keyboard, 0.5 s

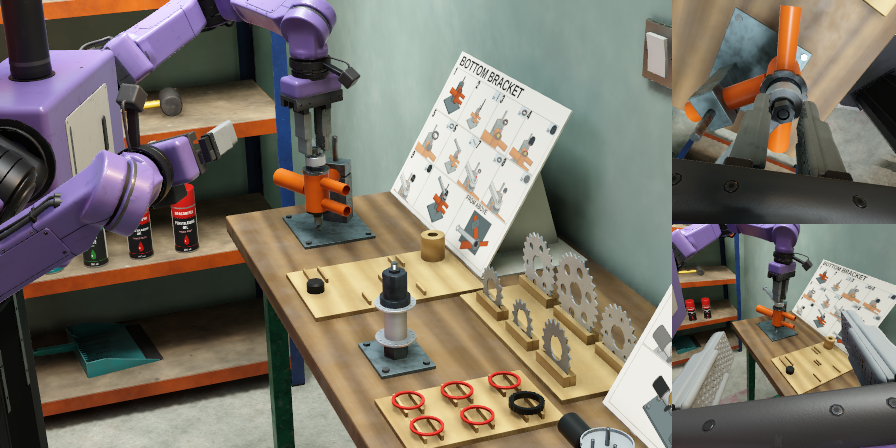R -196 431 1305, 26 7 96, 93 -29 -23, 94. L -61 607 1812, 0 100 0, -80 0 -60, 26. Camera 1645, -1 38 92, 100 4 0

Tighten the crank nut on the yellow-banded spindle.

L> q63
